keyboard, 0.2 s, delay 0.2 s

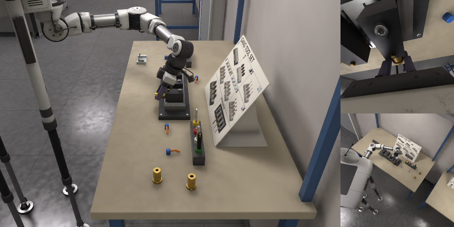R -50 676 1099, -43 90 1, 0 1 -100, 31. Base. Camera 1610, 0 57 82, 100 0 0

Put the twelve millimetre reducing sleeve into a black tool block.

> d3 r1 l5 x30
